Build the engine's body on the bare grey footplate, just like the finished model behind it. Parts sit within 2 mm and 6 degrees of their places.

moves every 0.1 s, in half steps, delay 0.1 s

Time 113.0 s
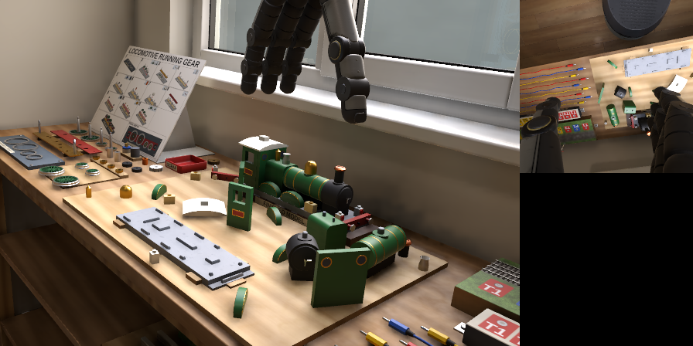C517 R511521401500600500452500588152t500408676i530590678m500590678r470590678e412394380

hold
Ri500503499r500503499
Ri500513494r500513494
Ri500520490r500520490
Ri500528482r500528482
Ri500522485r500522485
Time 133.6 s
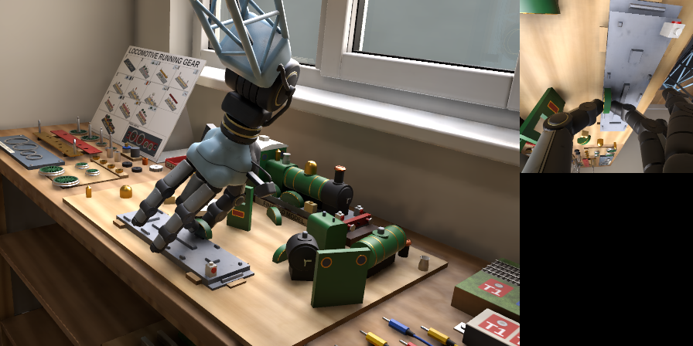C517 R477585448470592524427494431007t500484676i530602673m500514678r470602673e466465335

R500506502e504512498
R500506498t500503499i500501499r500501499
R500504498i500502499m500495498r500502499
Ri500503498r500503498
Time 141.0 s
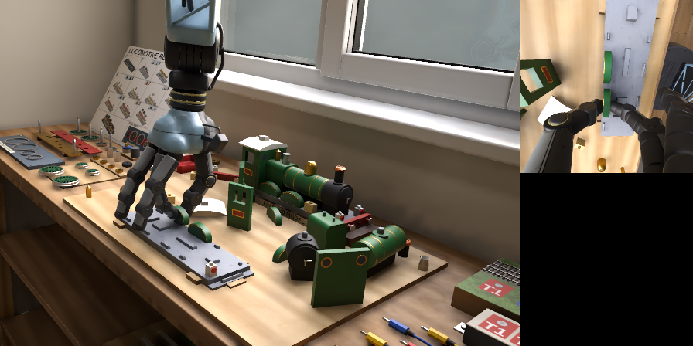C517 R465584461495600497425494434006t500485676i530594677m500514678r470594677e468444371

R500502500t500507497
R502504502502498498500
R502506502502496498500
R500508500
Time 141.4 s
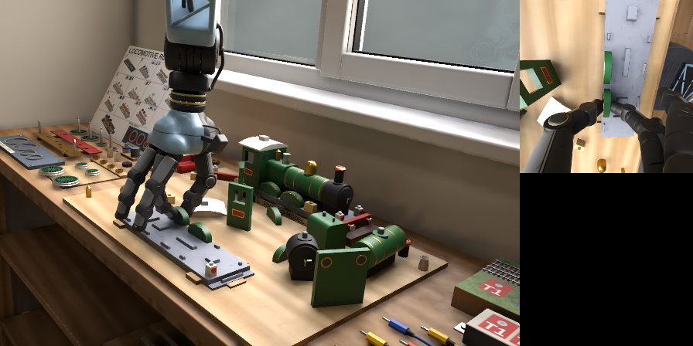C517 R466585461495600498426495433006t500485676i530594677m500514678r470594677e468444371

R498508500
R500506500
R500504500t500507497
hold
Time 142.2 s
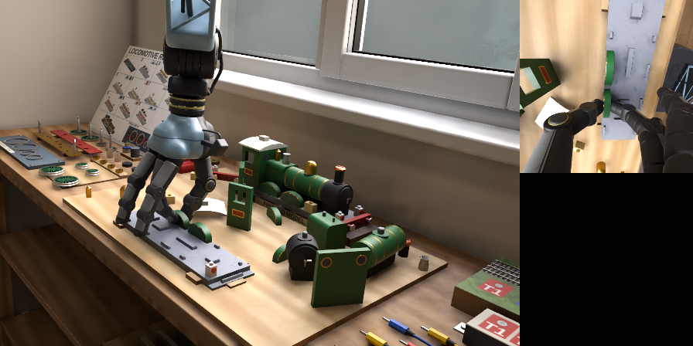C517 R466586461495600498426495433006t500485675i530594677m500514678r470594677e469445372

Rt500499500m500501500
hold
Rt500499500m500501500
Rt500499500
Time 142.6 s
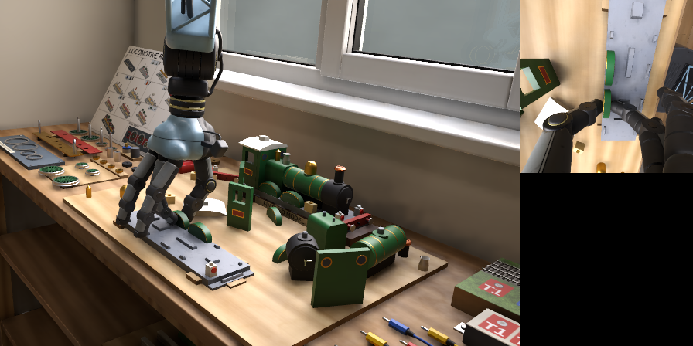C517 R466587461496600498426495433009t500484676i530594677m500516678r470594677e469445372

Rt500496500m500503500
hold
Ri500504498r500504498
Rt500498500i500517491r500517491
Ri500520488r500523486
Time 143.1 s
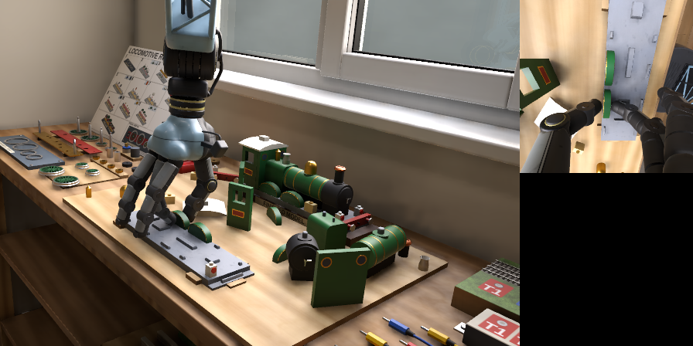C517 R466587461496600498426495433016t500480676i530599674m500519678r470599674e469445372

R500494500500502500500t500496500i500520487m500503500r500521486
R500486502500506500500t500495500i500514490m500504500r500513490
R496476510500518500500i500511492m500504500r500509493e492488500
R494470520500534500500r500506495
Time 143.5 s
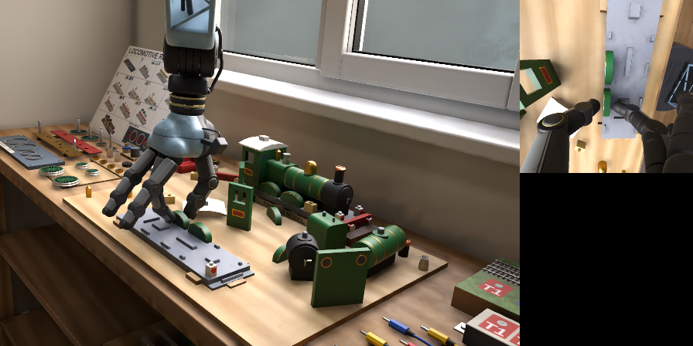C517 R465584462495600498423495437023t500476676i530622660m500522678r470621660e468444372

R490474530500554500500i500503497
R488484538500570498500
R486496544500582498500i500503497r500503498e488472554
R486498548500588498500i500504496e488474558
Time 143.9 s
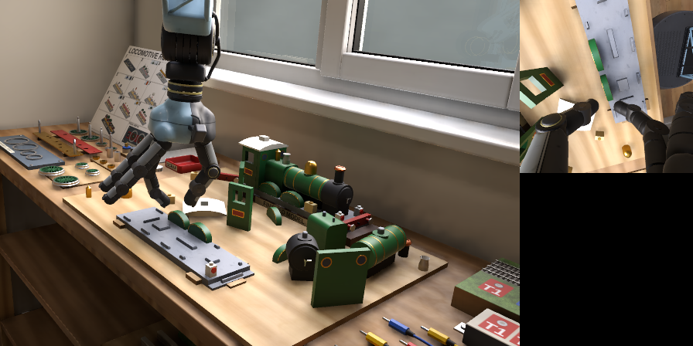C517 R463581467495600499405495470025t500475676i530621660m500523678r470622660e466439377

R486500548500590500500r500502498
R486498550500590500500r500501499
R484500548500588500500i500505496
R486498548500588498500e473468568
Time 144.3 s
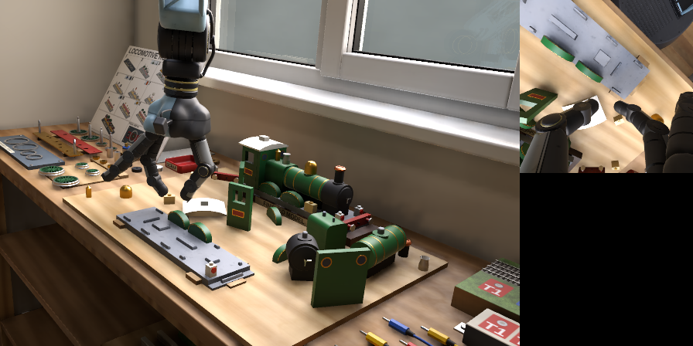C517 R461581477495600502405495531025t500475676i530622660m500523678r470625657e463434390

R484498548500590498500i500503497e471470568
R486498550502590498500
R486500546502586500500
R488504540502574500500
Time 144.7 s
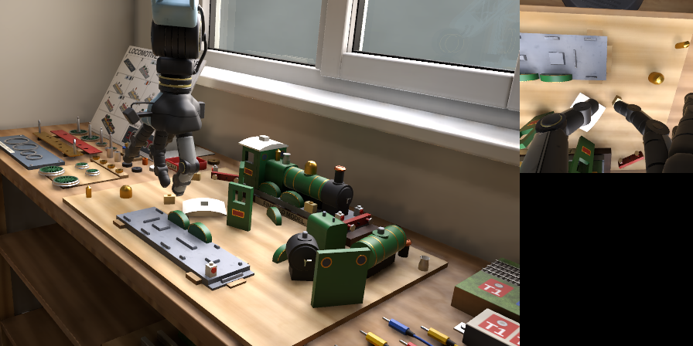C517 R457581488498600504448495585025t500475676i530625656m500523678r470625657e455426407

R490510530500556500500
R492514520500534500500
R496514510500518500500
R500510502
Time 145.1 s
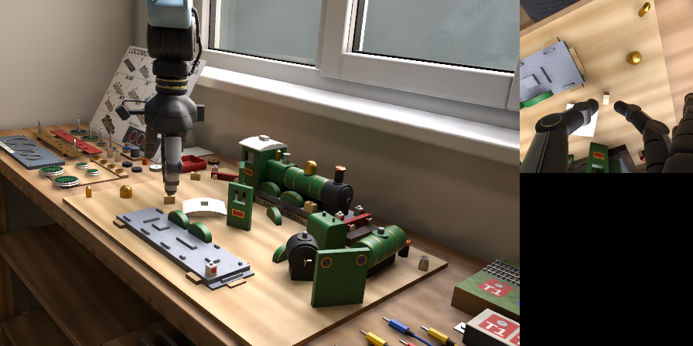C517 R456583493498600504473495596025t500475676i530625656m500523678r470625657e452424415

R500504500
hold
hold
hold
R500506500
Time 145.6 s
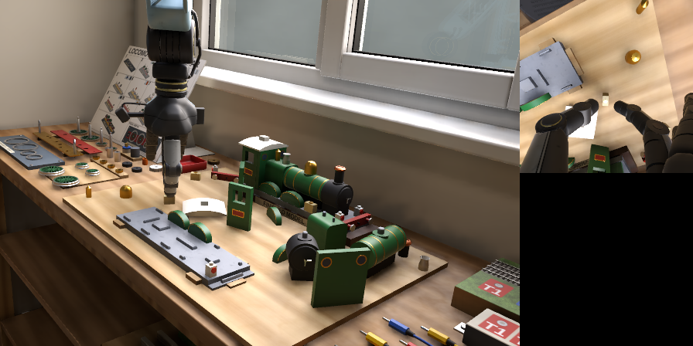C517 R456584493498600505475495597025t500475676i530625656m500523678r470625657e452425416

R500512498
R500518498
R500520500
R500518500
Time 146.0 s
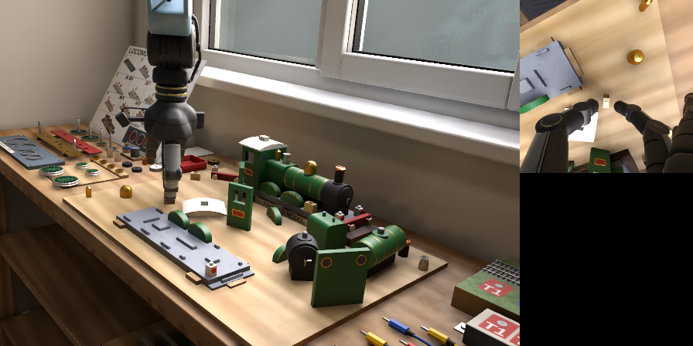C517 R456587492498600504475495597025t500475676i530625656m500523678r470625657e452426417

R502516500t500502500m500498500
R502512500t500505500m500495500e508510502
R500510500m500495500
R498504500500498500500t500505500m500495500
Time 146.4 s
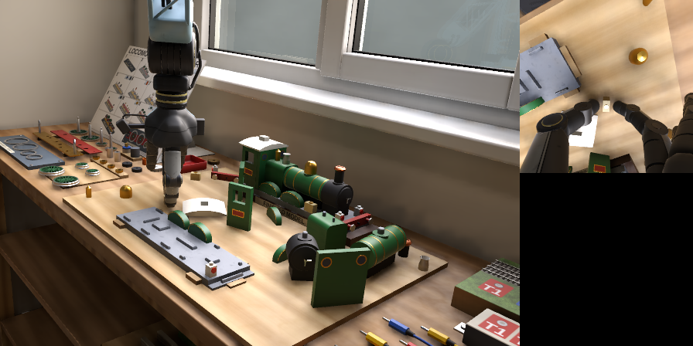C517 R456590493498600505474495597018t500478676i530625656m500520678r470625657e454429419

Rt500505500m500495500
Rt500505500m500495500
Rt500502499i500499501m500497499
Rt500506498i500496504m500491497r500497503
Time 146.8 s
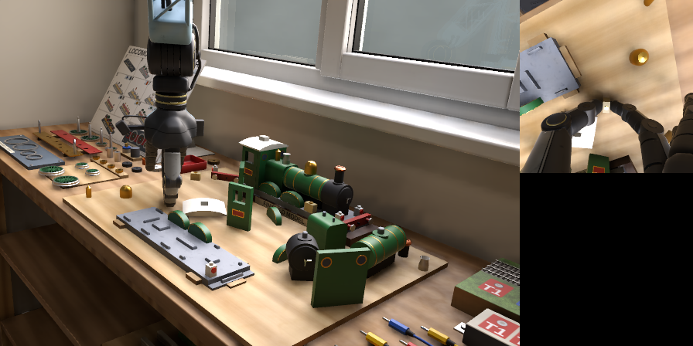C517 R456590493498600505474495596010t500482676i530625656m500516678r470625657e454429419

Rt500510496i500493506m500484493r500493506
R502494494500504500500t500512495i500493506m500482492r500493506
R504484486500508500500i500492506r500492506
R508458464500518500500t500510496i500492506m500484493r500492506
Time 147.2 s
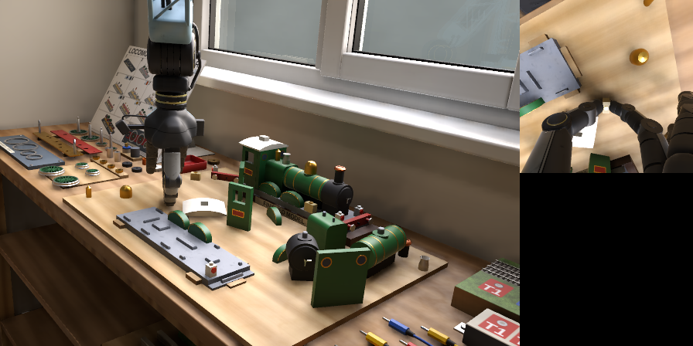C517 R456589492498600505475495597006t500484675i530619662m500513677r470619662e454428419

R515436440502528500500i500492506r500492506
R521418408502544500500i500492505r500492505
R525416386500556500500i500492505r500492505e431422401
R529432374500562500500i500492505r500492505
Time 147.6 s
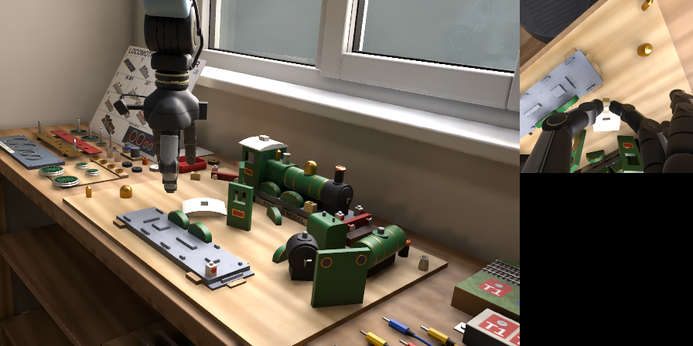C517 R459576478500600506498494600006t500484675i530609669m500514677r470609669e446417408

R531454370500564502500i500492505r500492505
R533486370500564502500i500493504r500493504
R533514370500564502500
R531542376500562500500
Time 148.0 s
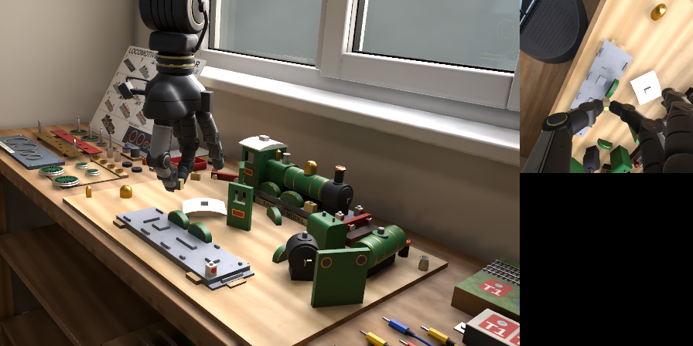C517 R466569453502600506541494591006t500484675i530600674m500514677r470600674e433405391

R529560386500558500500
R521564410500544500500i500498500r500498501
R517560434498532500500
R508540464498518498500i500498501
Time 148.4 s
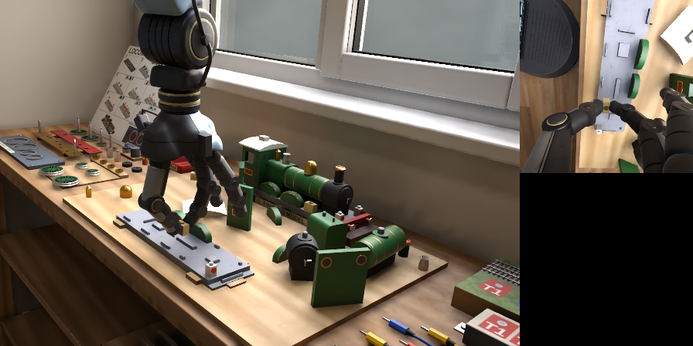C517 R471580432503600506571493570006t500484675i530597675m500514677r470598675e434406388

R504522486i500497501
R500508498
hold
R500500500
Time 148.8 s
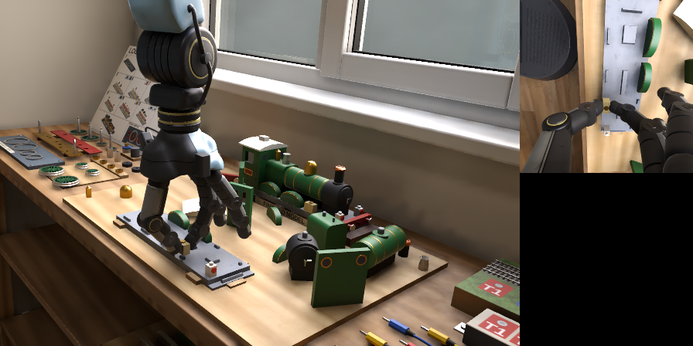C517 R472585428504600505575494566006t500484675i530594676m500514677r470598676e438409391

hold
hold
R500504500
R500506500
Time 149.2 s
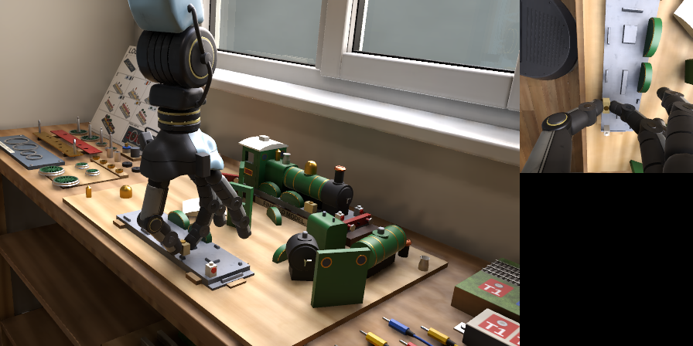C517 R472585428504600505575494566006t500484675i530594676m500514677r470598676e438409391

R500510500
R500510500
R500508500
R500504500
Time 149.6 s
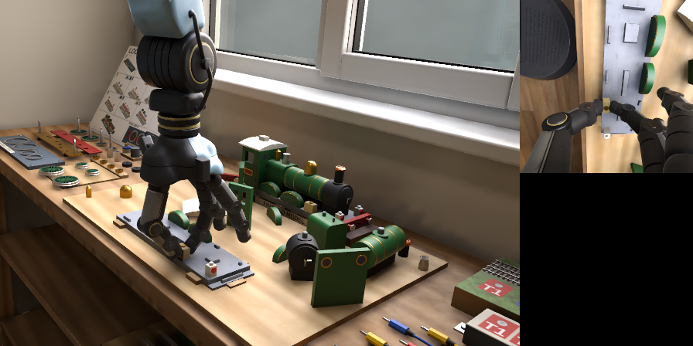C517 R472587428504600505575494566006t500484675i530594676m500514677r470598676e439410393

R500502500
hold
hold
hold
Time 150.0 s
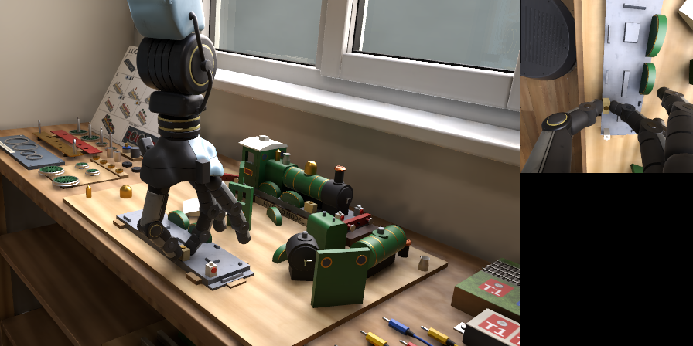C517 R472587428504600505575494566006t500484675i530594676m500514677r470598676e439410393

R500502500t500505498m500492497
R500504500t500499500m500499500
Rm500501500
hold
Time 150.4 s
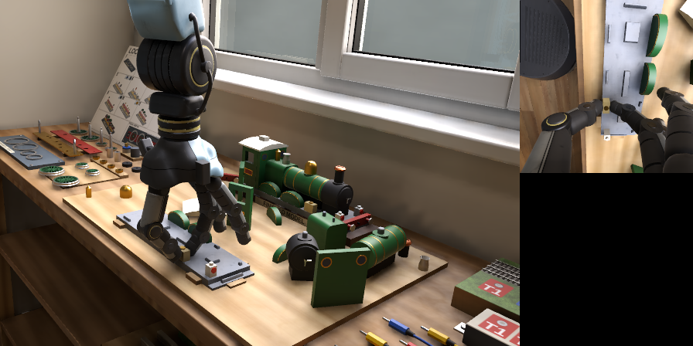C517 R472588428504600505575494566010t500482675i530594676m500515678r470598676e440410393

Rt500499500m500501500
Rm500501500
Rt500495500i500502499m500505500r500502499
Rt500493500i500515492m500506500r500514492
Rt500494500i500517491r500517490
Rt500497500i500521488r500516490
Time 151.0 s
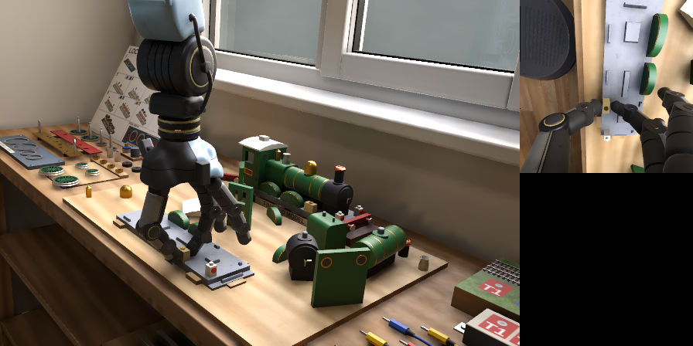C517 R472588428504600505575494566019t500477675i530601673m500520678r470605672e440410394

Ri500517488r500512491
R500496502t500499500i500512490m500502500r500508493
R500490502500502500500i500507494
R498474514500510500500i500505496r500505496e480486492
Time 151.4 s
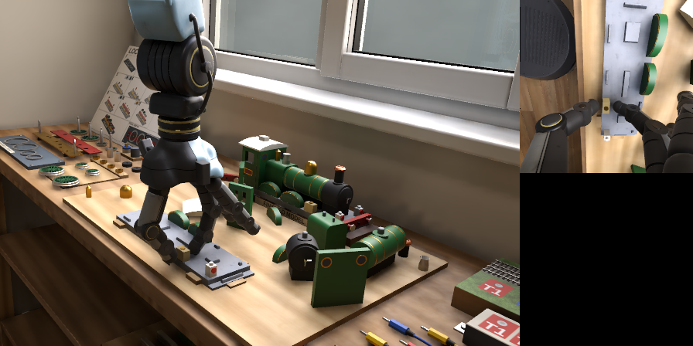C517 R472588428504600505575494566023t500475675i530620661m500522678r470617663e439410394

R496450532500522500500r500504497e462472498
R495430562500540500500e444462518
R493420590500560500500r500505496e436458545
R493434604500568500500r500505496e443470564
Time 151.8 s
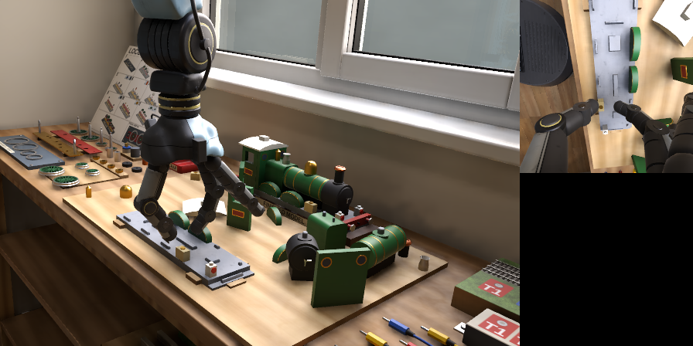C517 R471579434505600504584494554025t500475675i530625657m500523678r470620661e432405394

R493456602500566500500e463484570
R493478592500562500500
R495488588500560500500
R495492590500560500500
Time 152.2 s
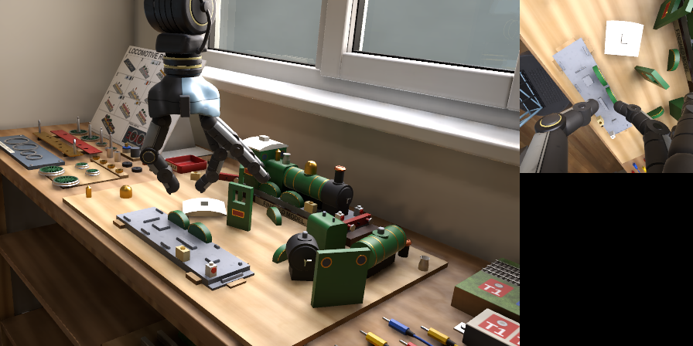C517 R470569454506600501599494511025t500475675i530625657m500523678r470624657e424401408

R495498592500560500500
R495500594502564500500
R493500600502568500500
R493498606502572500500
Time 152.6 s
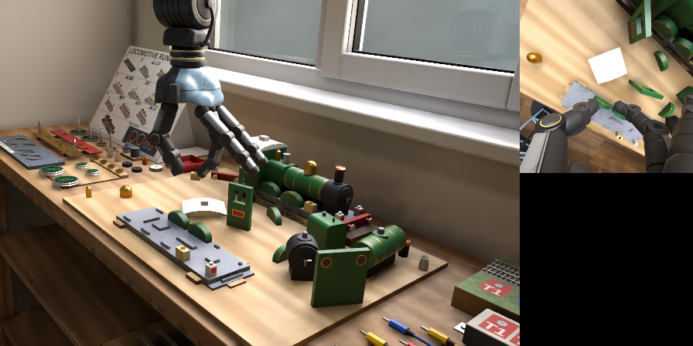C517 R469568472505600499595495469025t500475675i530625657m500523678r470625657e422403423

R493500616500576500500
R493502624500580500500e489532586
R491512628502586500500
R491524630502588500500
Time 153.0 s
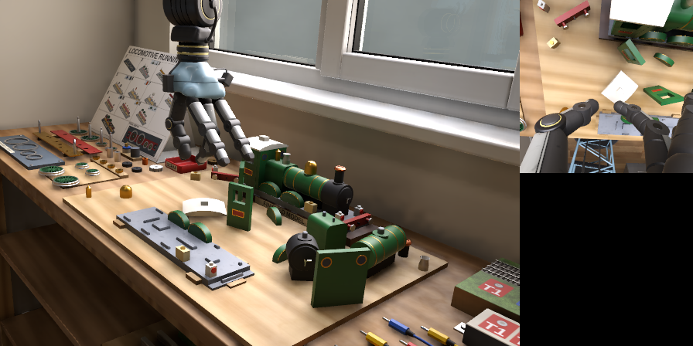C517 R467568498503600496560495420025t500475675i530625657m500523678r470625657e419411444

R491542630502586500500
R493558624502582500500
R495564600502570500500
R495558578502554498500
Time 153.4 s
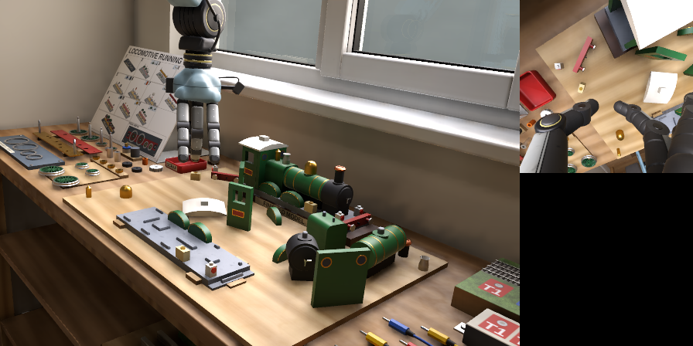C517 R466576521500600496512496401025t500475675i530625657m500523678r470625657e417421461

R498538548502532498500
R500520524502516498500
R502506506
R500502500502502500500
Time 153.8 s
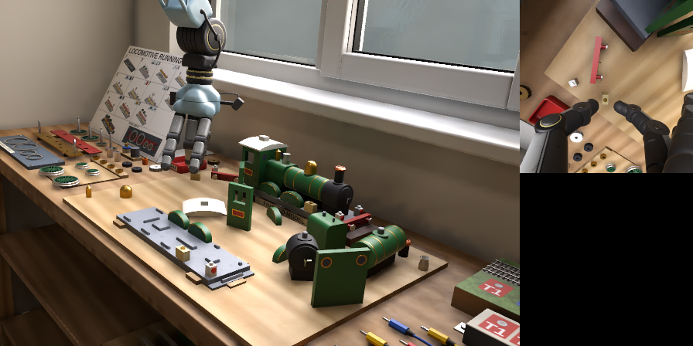C517 R465584532499600496484496401025t500475675i530625657m500523678r470625657e416430472

hold
hold
hold
R500506498500496500500
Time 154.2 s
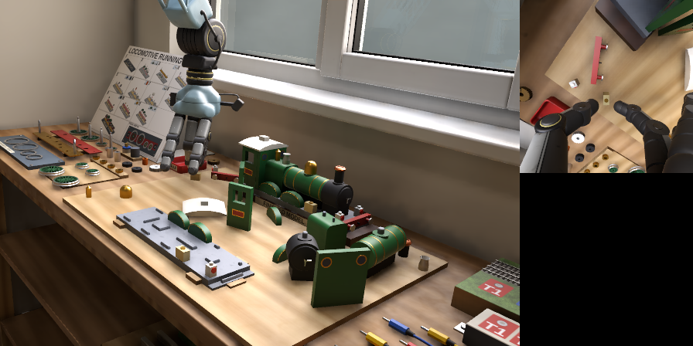C517 R465585532499600497483497401025t500475675i530625657m500523678r470625657e416430472

R502512498500494498500
R502518498
R500518500500496500500
R500518500
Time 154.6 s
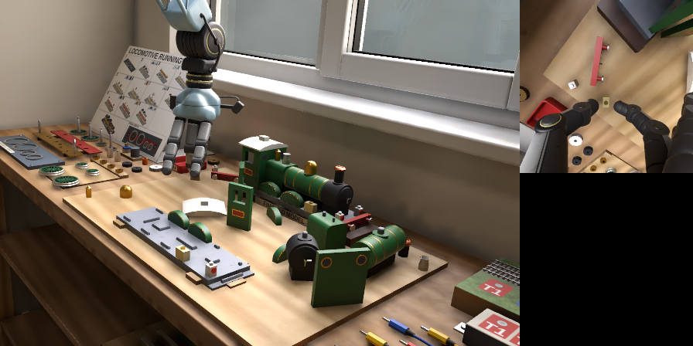C517 R465587532500600497486497401025t500475675i530625657m500523678r470625657e417431473

R502516500t500501500m500499500
R500514500t500504500m500495500
R500510500t500508500m500492500e508504498
Rt500509500m500495500
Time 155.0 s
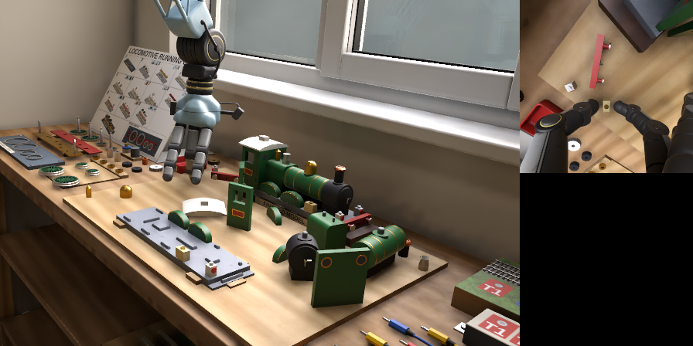C517 R465590532500600497487497401021t500476675i530625657m500521678r470625657e418434474

Rt500504500m500495500
Rt500504500m500496500
Rt500502499i500499501m500494498r500499501
Rt500507497i500495504m500487495r500495505
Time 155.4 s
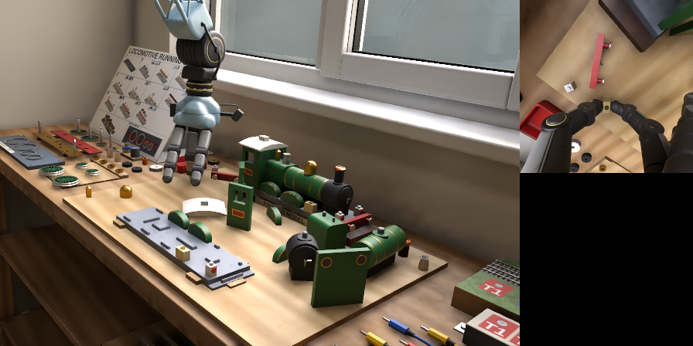C517 R465591532500600497487497401010t500482676i530625657m500515678r470625657e419434473

R500498498t500512495i500493506m500481491r500493506
R502494494500502500500i500493506m500483492r500492507
R504482486i500492506m500483493r500490507
R508460464500508500500i500492506r500493505
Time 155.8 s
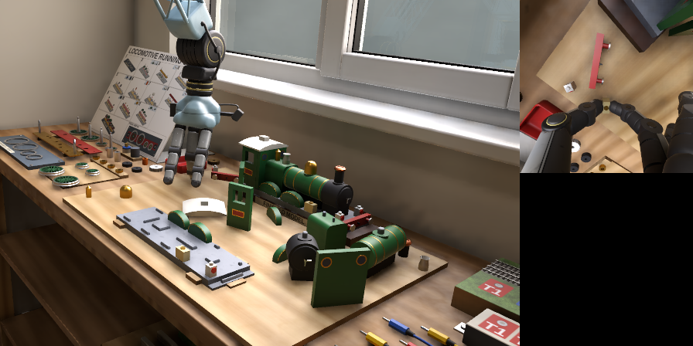C517 R465590532500600497487497401006t500484675i530619662m500513677r470617664e419433473

R513436440500514500500i500492506r500494504
R519418410500520500500i500492505r500492505
R521416390498524500500i500492505
R525430374498526500500
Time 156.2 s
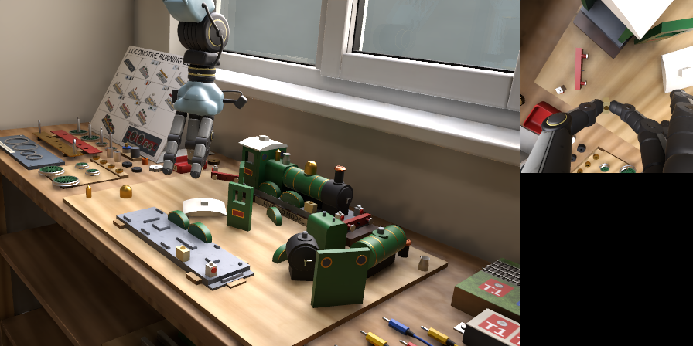C517 R468579521500600497478497402006t500484675i530610669m500514677r470608670e416423464

R527448370498528502500i500493504m500484493r500496502e495442422
R529470368498530502500e505458428
R529488368498530502500t500510496r500496502e511468438
R525500368498528502500i500497501r500496502
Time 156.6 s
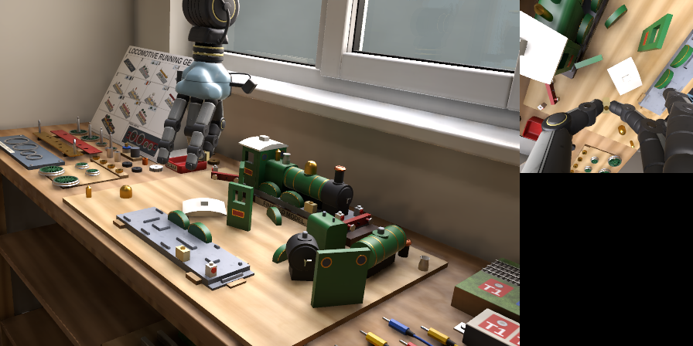C517 R473568495499600497460497408006t500484675i530601674m500514677r470602673e414411449

R527502370498528502500
R529512368498528500500i500498501r500497501
R527526370498528500500i500497501
R527548372498528500500i500496501r500498501
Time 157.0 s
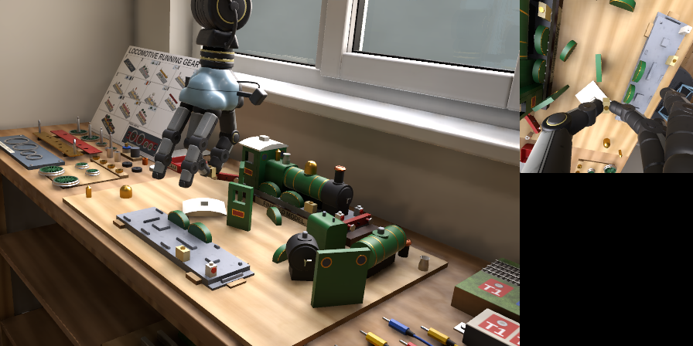C517 R478569469498600497443496418006t500484675i530598675m500514677r470598675e417407438

R525562380498526502500i500497501r500497501e560522471
R523566398498522502500e562528475
R517558420498518500500e554528480
R510538452e534520490
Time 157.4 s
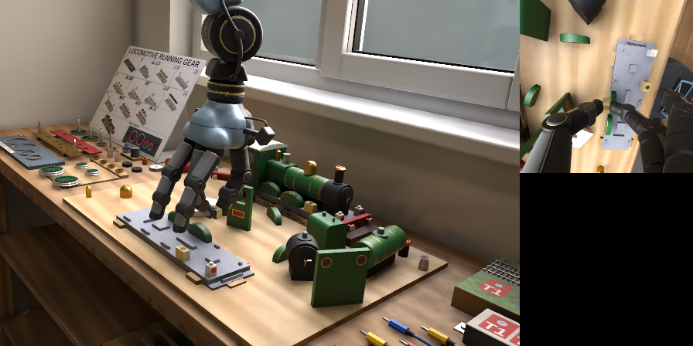C517 R484581443496600497428495431006t500484675i530595676m500514677r470594676e431412431

R504520476500506500500e518510496
R500508492500502500500e506504500
hold
hold
